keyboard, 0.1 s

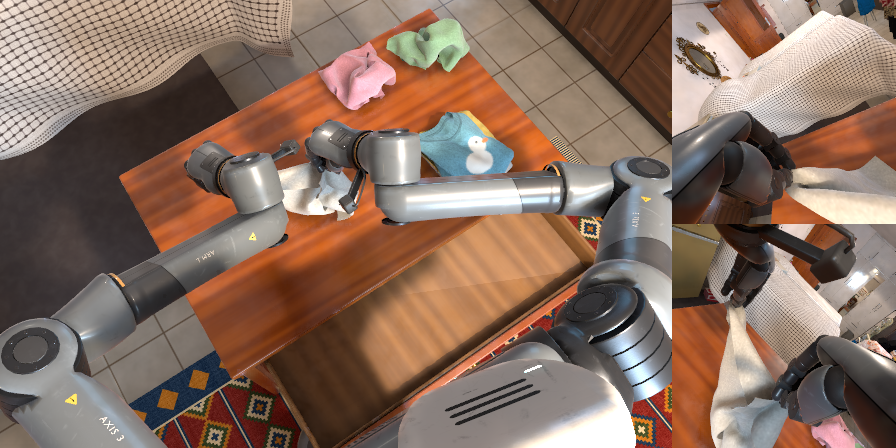R -27 873 445, -8 99 8, -73 -12 67, 0, tips 14 52 119, 24 52 123, 6 57 125, -13 50 121. L -211 883 429, -8 99 8, 78 11 -61, 0, tips 17 -47 120, 24 -58 124, 6 -57 123, -13 -53 121. Base. Camera 1834, -1 93 36, 100 1 0

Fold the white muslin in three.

R> a4 r4 w6 L> a3 r5 w2
